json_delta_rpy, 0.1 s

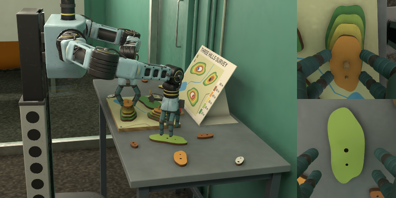R 452 -346 877, 0 1 -100, 43 90 0, 78, tips 19 -47 131, 19 47 132, -19 47 131, -19 -47 131. L 306 -98 898, 1 0 -100, -100 7 -1, 36, tips 19 25 130, 19 -27 131, -19 -26 131, -19 26 131. Base. Camera 163 -1782 1521, 13 93 -34, 99 -13 3

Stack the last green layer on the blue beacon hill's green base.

{"left": {"position": {"x": -0.4, "y": -0.2, "z": -2.9}, "grip": 0.19}}
